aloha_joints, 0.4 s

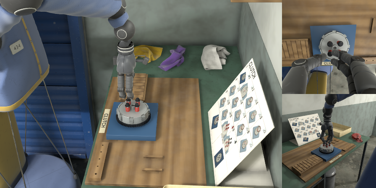R joints 130 26 -122 121 -61 23 -94, 634 -81 947, 0 0 -100, 10 -100 0, 13, tips 0 -18 176, 15 17 178, -15 16 178. Torso joints 552. Base. Camera 1049 -1318 1805, -23 80 -56, 96 26 -3
[2.268, 0.452, -2.137, 2.119, -1.061, 0.405, -1.644, 0.08, 0.000, -0.018, 0.176, 0.015, 0.017, 0.178, -0.015, 0.016, 0.178, 0.552, 0.000, 0.000, 0.000]

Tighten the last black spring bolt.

[2.295, 0.432, -2.197, 2.136, -0.993, 0.390, -2.439, 0.04, 0.000, -0.014, 0.176, 0.015, 0.013, 0.178, -0.015, 0.012, 0.178, 0.553, 0.000, 0.000, 0.000]
